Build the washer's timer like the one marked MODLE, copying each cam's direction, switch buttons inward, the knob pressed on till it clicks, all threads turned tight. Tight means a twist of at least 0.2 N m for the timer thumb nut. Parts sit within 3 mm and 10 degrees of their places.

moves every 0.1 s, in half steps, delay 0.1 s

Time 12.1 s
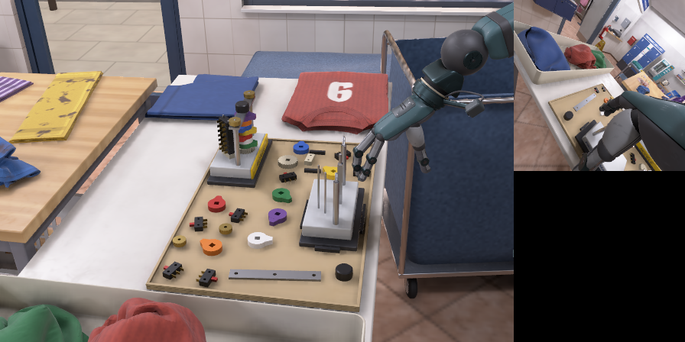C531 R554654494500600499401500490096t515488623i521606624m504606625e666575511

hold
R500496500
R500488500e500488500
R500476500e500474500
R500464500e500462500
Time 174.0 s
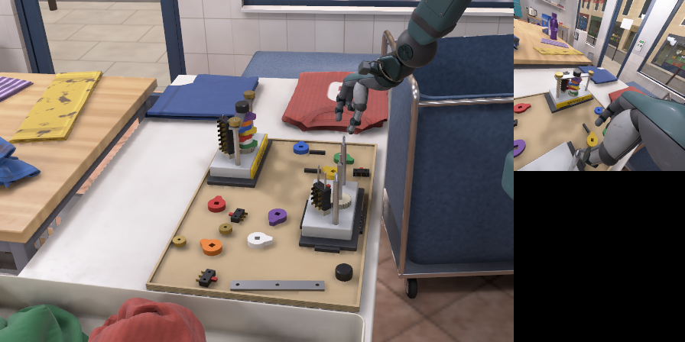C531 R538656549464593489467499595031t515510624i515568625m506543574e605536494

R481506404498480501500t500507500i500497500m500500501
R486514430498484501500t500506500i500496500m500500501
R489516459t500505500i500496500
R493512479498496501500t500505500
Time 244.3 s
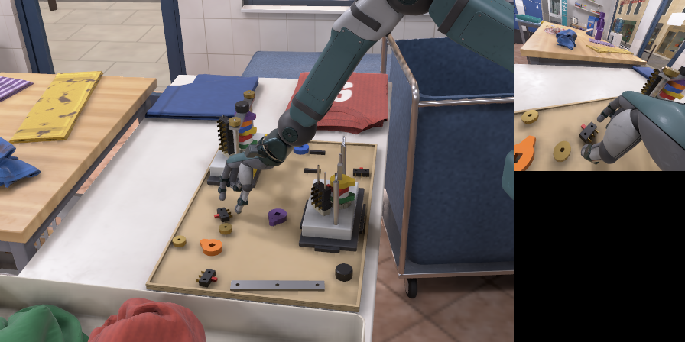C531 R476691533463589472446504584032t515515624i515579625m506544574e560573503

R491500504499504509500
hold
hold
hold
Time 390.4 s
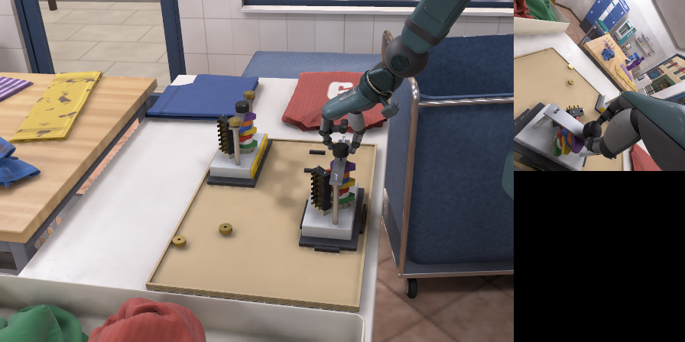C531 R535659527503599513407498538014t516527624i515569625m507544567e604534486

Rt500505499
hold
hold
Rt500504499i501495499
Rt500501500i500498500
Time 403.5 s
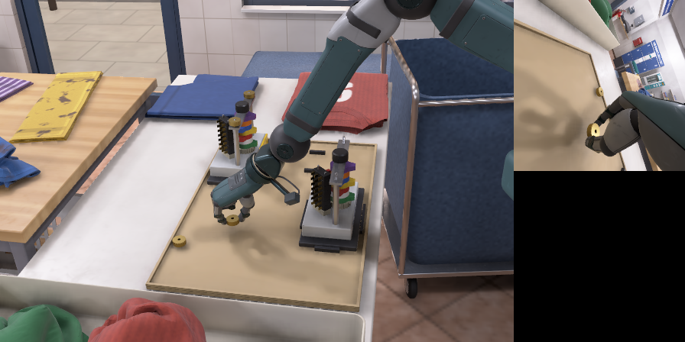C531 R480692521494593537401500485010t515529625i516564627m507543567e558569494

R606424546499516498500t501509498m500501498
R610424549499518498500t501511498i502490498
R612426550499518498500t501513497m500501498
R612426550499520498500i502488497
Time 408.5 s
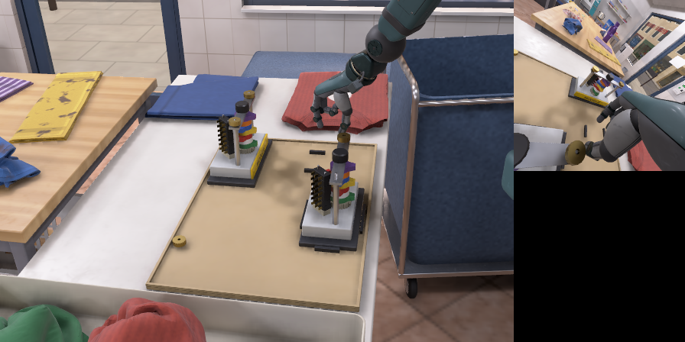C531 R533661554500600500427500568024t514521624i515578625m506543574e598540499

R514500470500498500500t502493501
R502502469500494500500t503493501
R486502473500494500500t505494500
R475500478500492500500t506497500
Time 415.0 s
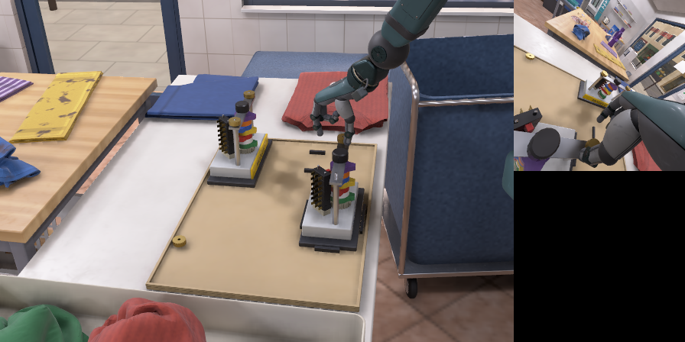C531 R531661546500600500423500564037t517508625i515578625m506543574e597539497

R486500530500504500500t498510500
R499500533500506500500t495510500
R512500528500506500500t492507499
R521500519500506500500t491503499
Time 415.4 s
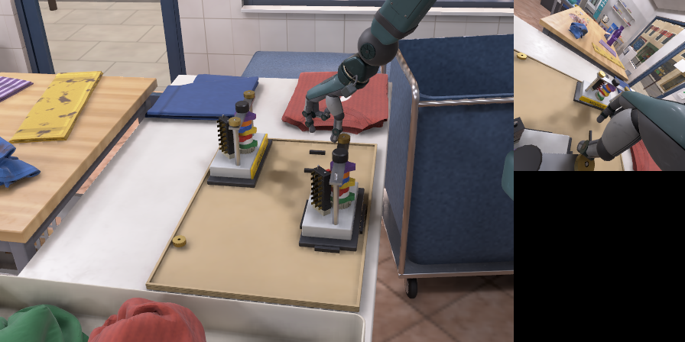C531 R528662552500600500424500565028t523518625i515578625m506543574e595541499

R529500507t493500499
R529500496500504500500t496497500
R527500486500502500500t498495501
R521502478t501494501
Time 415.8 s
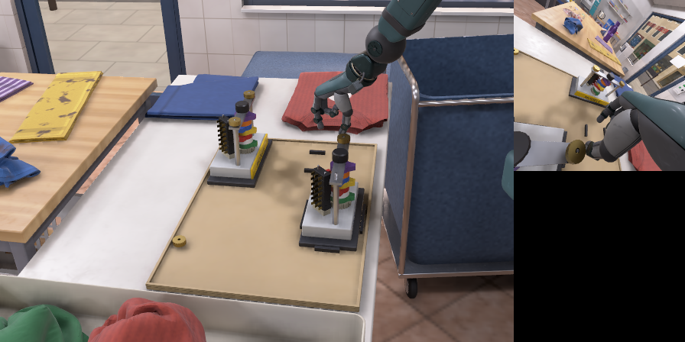C531 R534661554500600500427500568024t513521624i515578625m506543574e597540500

R512502471500496500500
R500500470500494500500t504493501
R486500473500492500500
R474500480500492500500t506497500
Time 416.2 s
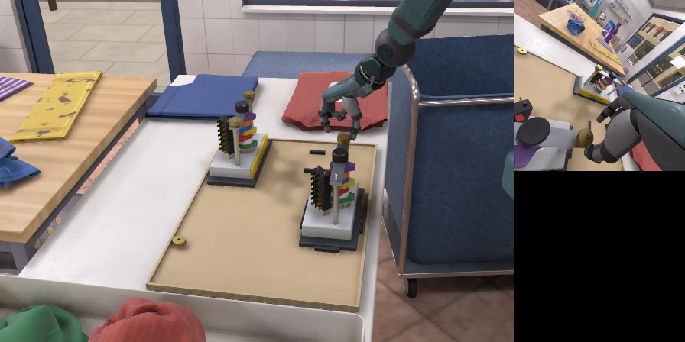C531 R536662549500600500426500567029t511516624i515578625m506543574e599538497

R468500492t506500500
R467500505t504502500
R472500516t503506500
R478500525t501508500
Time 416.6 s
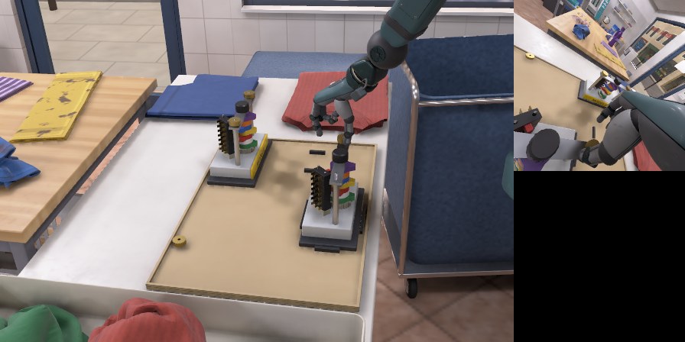C531 R531662547500600500423500564037t517508625i515578625m506543574e597539497

R487500531501502502500t498511499
R497500534500504500500t495510499
R501500532500504500500t492510499
R505500528500504500500t490505500
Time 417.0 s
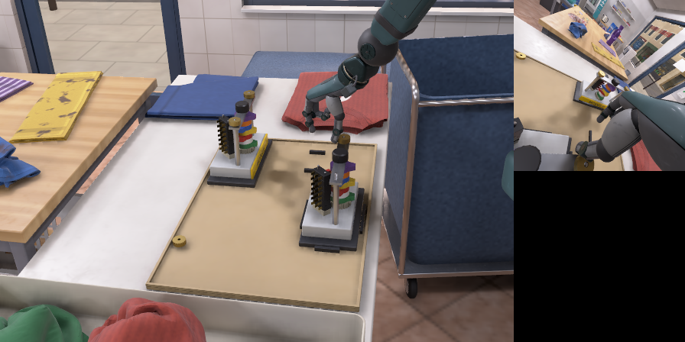C531 R528662552500600500424500566029t524516624i515578625m506543574e595541500

R523500518501506502500t495500500
R544500507501508502500t498497501
R551500487t500496501
R544500471t501497500
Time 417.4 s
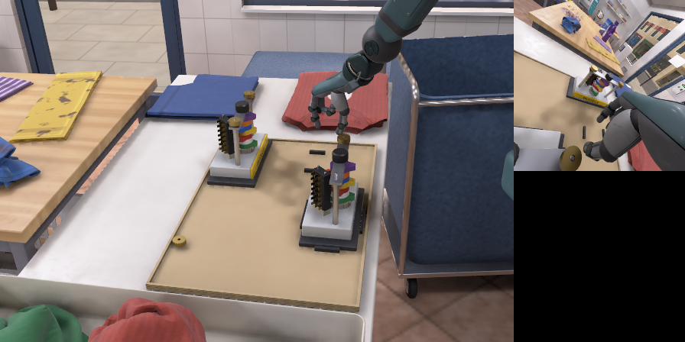C531 R533662556500600500428500569026t514519624i515578625m506543574e597541501

R526500474
hold
hold
hold
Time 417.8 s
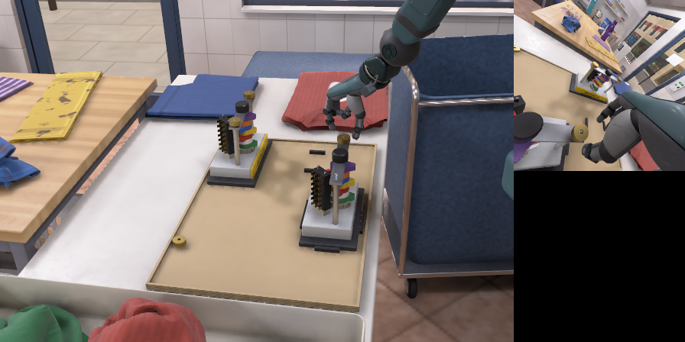C531 R539662552499600500428499570029t515516624i515578625m506543574e600538498

hold
hold
hold
R498502479509482496500t500505500i500495500
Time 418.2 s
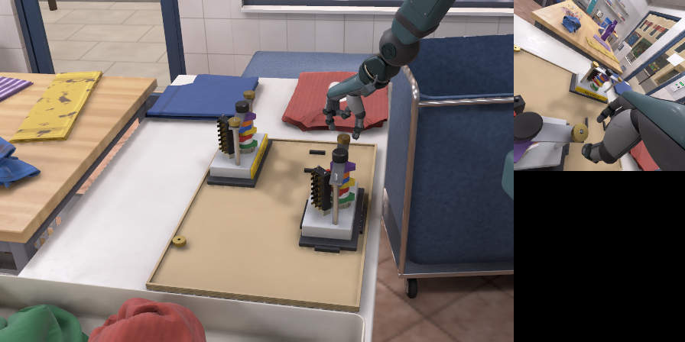C531 R539662552500600500428500570029t515516624i515578625m506543574e600538498

R496504460523462492500
R497504456541442489500i500495500
R497506462555430486500t500500501i500499500
R498506475564428482500t500503500i500496500m500500499
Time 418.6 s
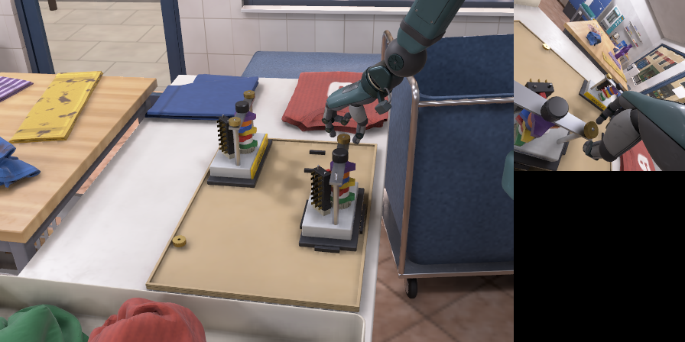C531 R538662546503597522410493543022t515521624i515573625m506543574e600537495

R499506483566434481500t500502500i500498500m500500501
R500506489555450486500t500504499i500495499m500501500
R501504491539466490500t500501500i500499500m500501501
R500502496519482494500
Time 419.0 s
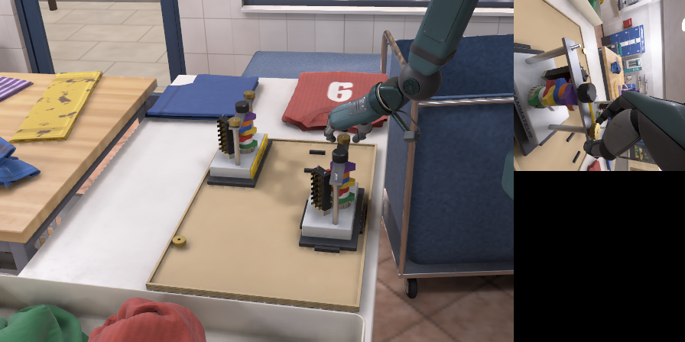C531 R538663544496580560400495499018t515523624i515570625m506543574e597538495

Ri500501500
R500500500500500500500
hold
Rt500505500i500496500
R498500501
Rt500505500
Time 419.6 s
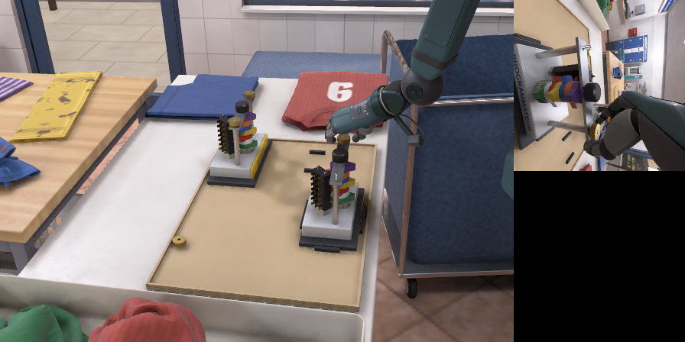C531 R538663544494576564400497494019t515523624i515570625m506544574e596539495

Rt500505500i500496500
Rt500504500i500496500
Rt500499500i500496500
Rt500503499i500498499
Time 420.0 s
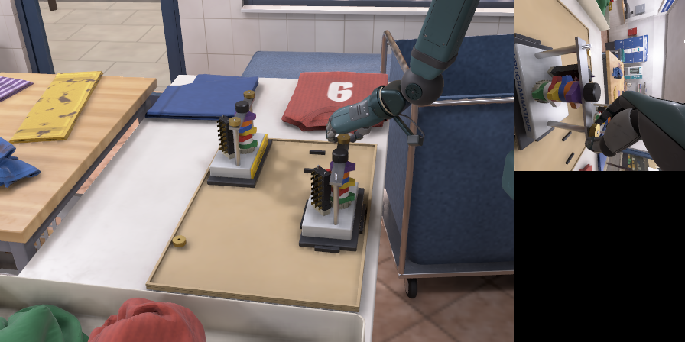C531 R538663544494576564400497494012t515528625i515566626m506544574e596539495

Rt500509498i501492498m500500498
Rt501516496i502487496m500500497
Rt501517495i502486496
R500500500496504500500i502485495m500500497
R498498505470522502500m500500497
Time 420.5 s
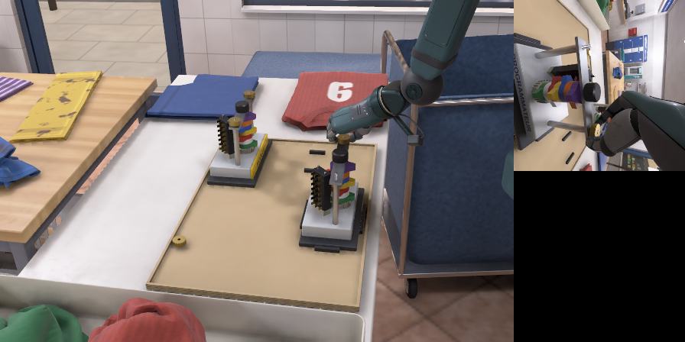C531 R538663544495577564400497495009t515530624i516564625m506544572e596539495

R496496510448544505500m500500497
R497494514440556508500i502486496m500500497
R499496513445558513500
R501496513453558518500m500500497
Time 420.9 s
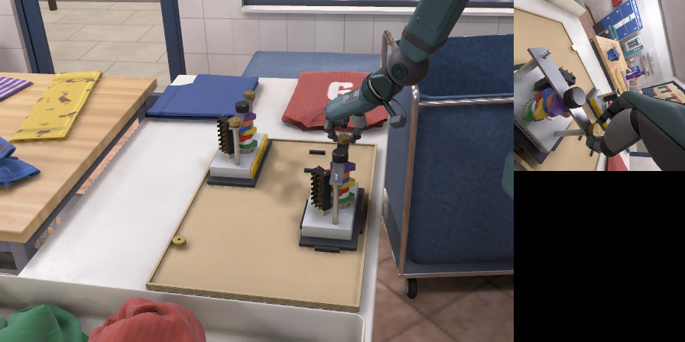C531 R538663544506594534404496527009t515529624i515564625m507544568e599538494

R503498512458558520500
R504500509463558525500
R506500508466558527500m500500497
R508500508469558530500
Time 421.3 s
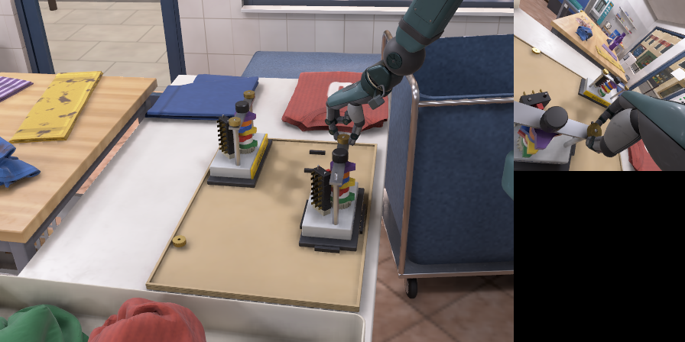C531 R538663545498600503424496565010t515529624i515564625m507544566e600537495

R509502505474554531500
R506502504485534521500
R503500503495514509500
hold
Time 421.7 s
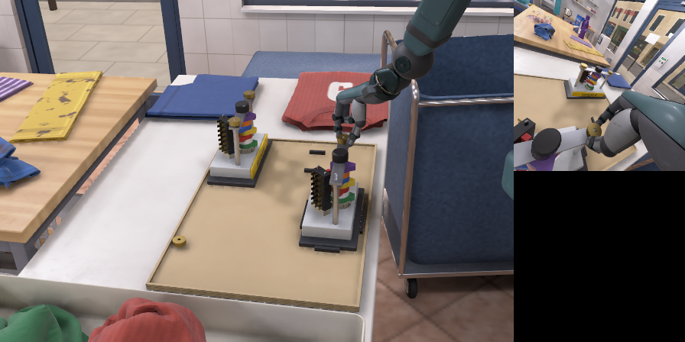C531 R539663545479597491448497585010t515529624i515564625m507544563e601538496

R501500502500500500500
Rt502512497i502490497m500501500
Rt501504499i501496499m500501500
Rt500499500i500501500m500499500
Rt499497500i499503500m500499500
Rt499495500i499505500
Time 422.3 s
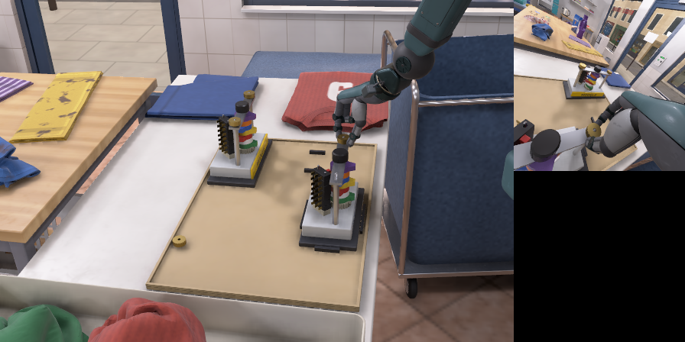C531 R539663545479597491449497586012t515527624i516565625m507544563e601538496

Rt500495500i500506500m500499505
Ri500504500m500499507
Rt500499500m500500509
hold
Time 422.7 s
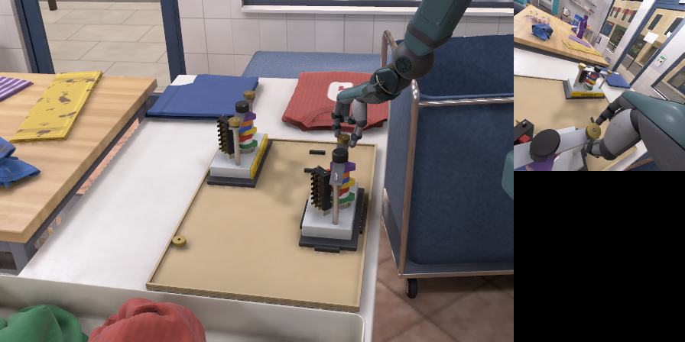C531 R539663545479597491449497586019t515522624i515570625m507543568e601538496

Rm500501504
R500500500503494497500
R494500496519462479500
R488498492537428460500m499500501
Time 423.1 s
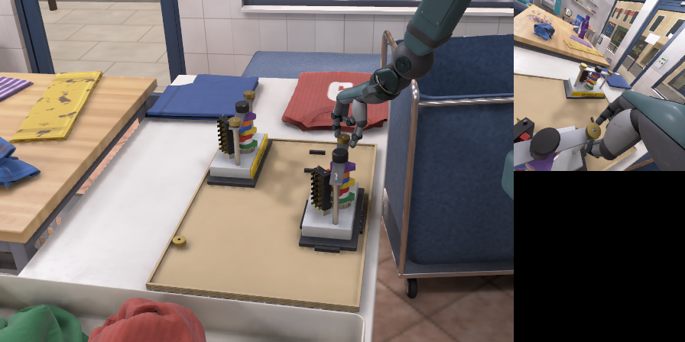C531 R539663545482598493445496583019t515523624i515571625m507544573e601538496

R490498491540426461500
R494500492537440474500
R497502493533450482500
R498502490534452483500
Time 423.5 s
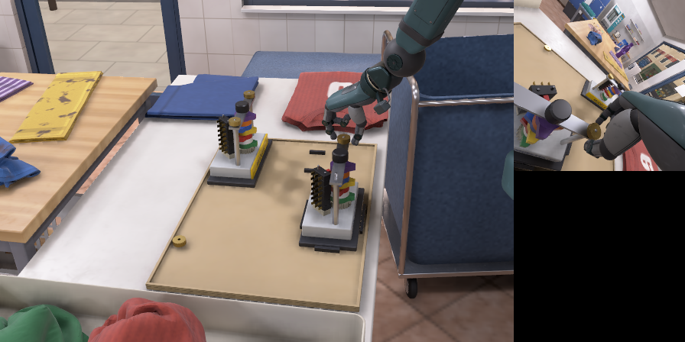C531 R538663545504598518411495546019t515523624i515571625m506544574e600537495

R500502489540452487500
R502504490548450490500
R502506490553452493500
R502506490552458493500
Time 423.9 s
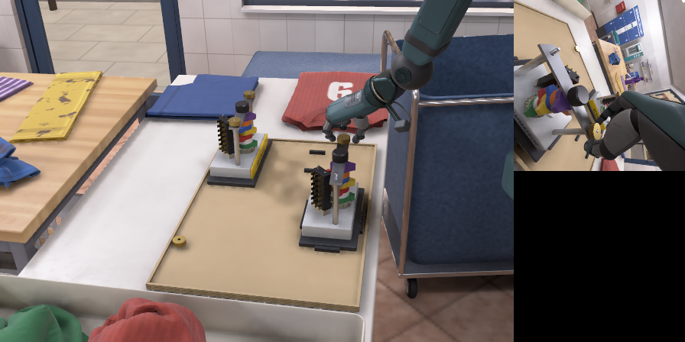C531 R538663544501587549401495511019t515523624i515571625m506544574e598538494

R502502495533474495500
R501500497
hold
R500500500500500500500
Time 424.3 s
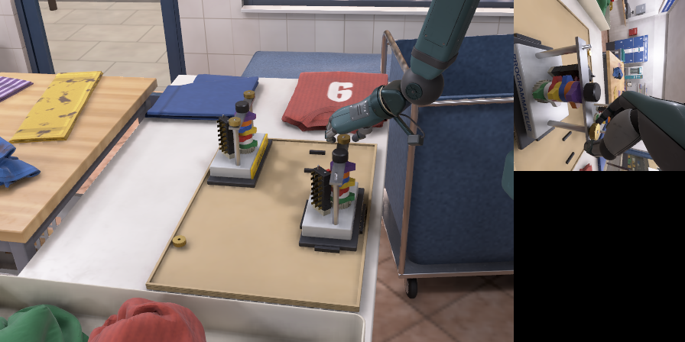C531 R538663544495576564400498494019t515523624i515571625m506544574e596539495

R498500501
Rt501506500i500496500
hold
Rt500505500i500496500
Rt500502500i500496500
Rt500499500i500496500
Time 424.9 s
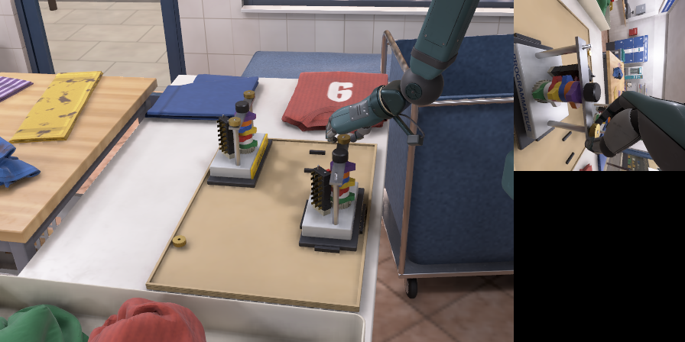C531 R538663544495576564400498494013t515527625i515567625m506544574e596539495

Ri500496500
Rt500504499i500498499
Rt501511498i501492498m500500498
Rt501516496i502487496m500500497
Rt501516495i502485495
R500500500496504502500t501516495i502485495m500500497
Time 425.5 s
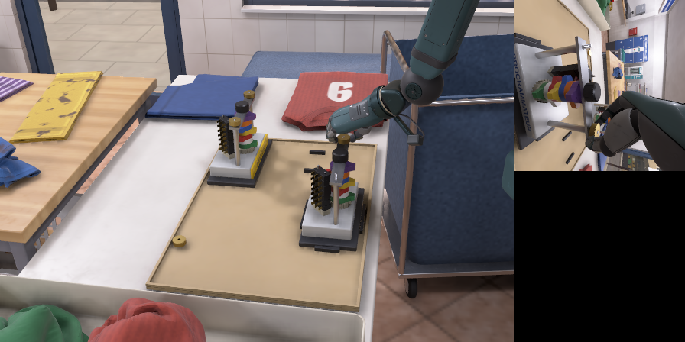C531 R538663544495576564400498494010t515529624i516564625m506544572e596539495

R498498505471522504500m500500497
R496496510445544504500m500500497
R497494512439556509500m500500497
R499496513446558512500
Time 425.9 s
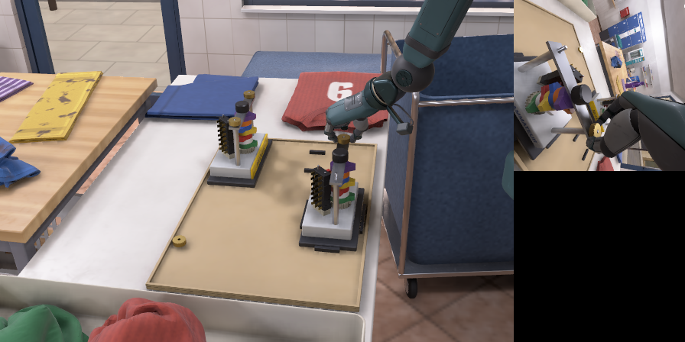C531 R538663544504590543401496516010t514529624i516564625m506544569e598538494

R500496511453558518500t503516496i502486496m500500497
R502498510458558520500
R504500509463558525500m500500497
R506500508466558527500
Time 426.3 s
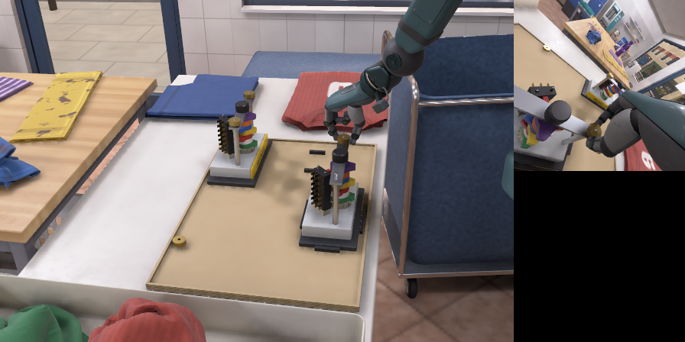C531 R538663545502600509417497556010t514529624i516563625m506544565e600538495

R509500505469558530500
R509502505474554531500m500501498
R506502504483534522500
hold
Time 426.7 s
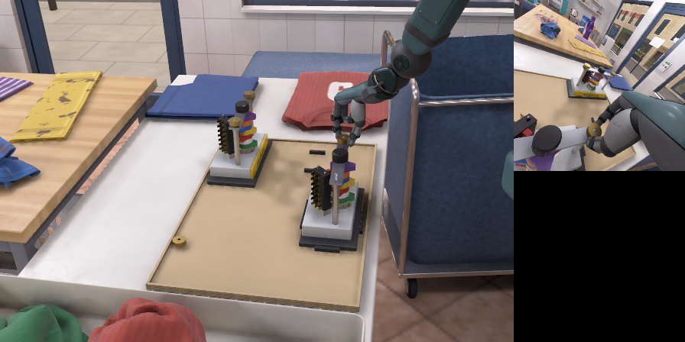C531 R539663545481598492446497584010t514529624i516563625m506544563e601538496

R501500502
R501500502500500500500
Rt503512497i501490497
Rt501504499i500497499
Rt500499500i500501500
Rt500497500i500503500
Rt500495500i500505500
Rt501495500i500506500m500499505
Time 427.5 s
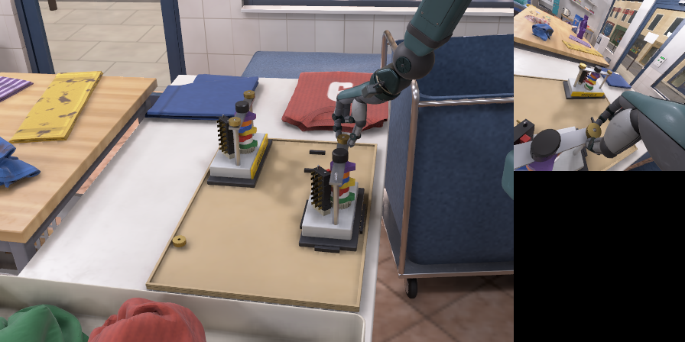C531 R539663545479597491448497586014t514526625i516566625m506545562e601538496

Ri500504500m500499506
Rt501499500m500501507
Rm500500506
Rm500500502
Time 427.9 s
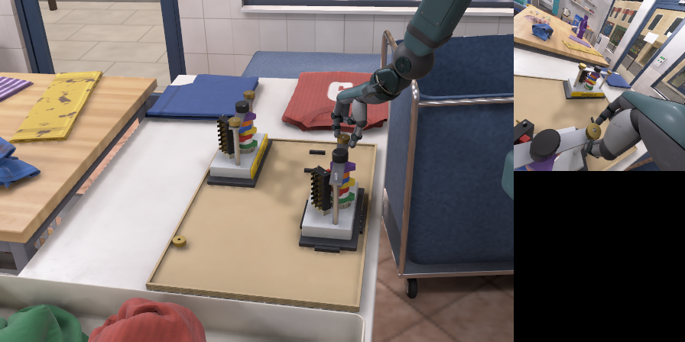C531 R539663545479597491448496586020t515522624i516570625m506544569e601538496

R499500498503494497500m500500502
R494498496519462479500m500500502
R488498492537428460500
R490500491540426461500m500500502
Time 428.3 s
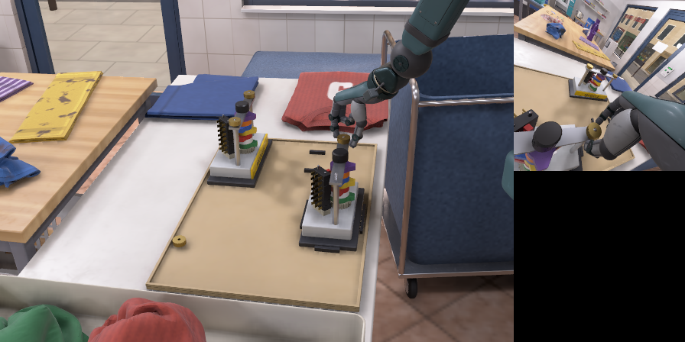C531 R538663545490599498434495575020t515523624i516571625m506544572e600538496

R494502492537440474500m500500502
R497500493533450482500
R498500490534452483500
R500502489540452487500
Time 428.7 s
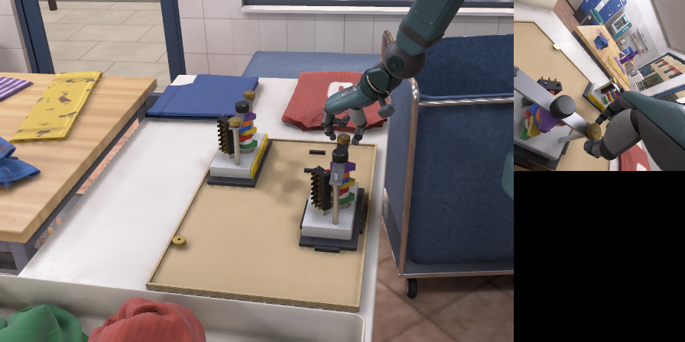C531 R538663545505597524408496538019t515523624i516571625m506544574e599537495

R501504491548450490500
R502506490553452493500
R502506490552458493500
R502502495533474495500
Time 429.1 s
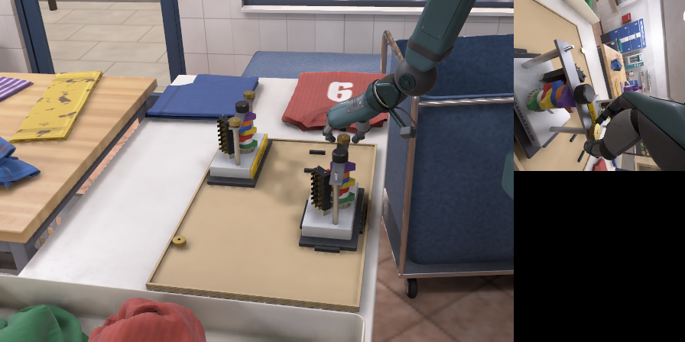C531 R538663544498582557400496502019t515523624i516571625m506544574e597538494

hold
R500500500
R500500500500500500500
hold
R500500500t500505500i499497500
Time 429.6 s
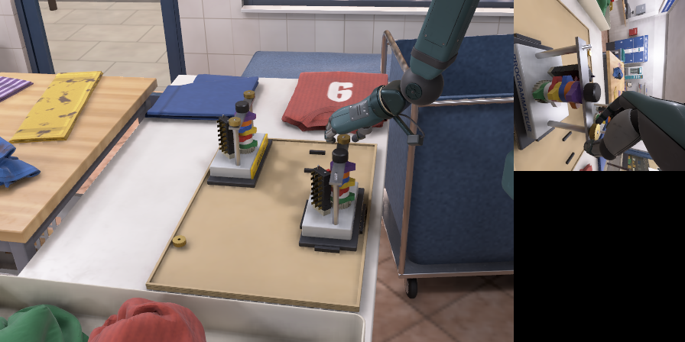C531 R538663544495576564400498494019t515523624i516571625m506544574e596539495

hold
Rt500505500i499497500
R499500498t500505500i500496500
Rt500500499i500496500
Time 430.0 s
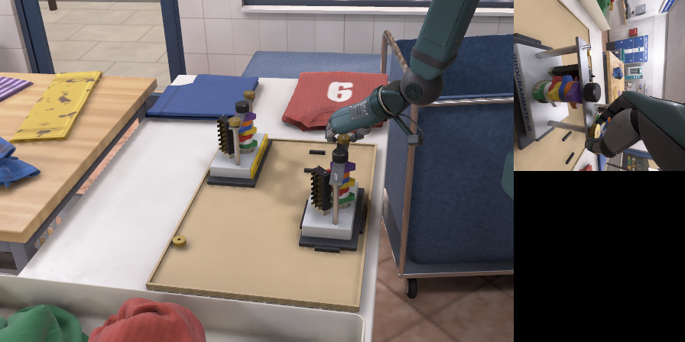C531 R538663544495576564400498494014t515527625i515568625m506544574e596539495

Rt500499500i500496500
Rt500504499i500498500
Rt501511498i501493498m500500498
Rt502517496i502488497m500500497
Rt502518495i503486495
